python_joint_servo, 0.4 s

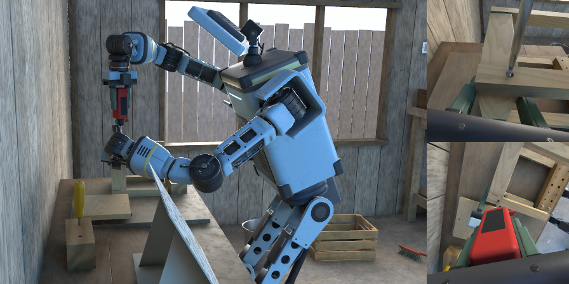R joints 135 5 -96 60 -69 98 -66, 560 -21 1144, 0 0 -100, -86 -50 0, 42. L joints 73 14 -43 73 91 -70 -68, 569 -28 936, -3 -87 -50, -98 11 -14, 53. Torso joints 440. Base. Camera 626 1808 1405, -21 -96 -21, -98 21 2
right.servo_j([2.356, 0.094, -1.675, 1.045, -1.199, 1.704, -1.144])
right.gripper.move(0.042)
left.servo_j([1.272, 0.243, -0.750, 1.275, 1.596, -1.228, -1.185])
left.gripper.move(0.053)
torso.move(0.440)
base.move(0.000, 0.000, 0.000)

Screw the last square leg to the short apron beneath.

right.servo_j([2.336, 0.095, -1.689, 1.056, -1.206, 1.689, -1.132])
right.gripper.move(0.030)
left.servo_j([1.272, 0.245, -0.750, 1.282, 1.591, -1.223, -1.199])
left.gripper.move(0.048)
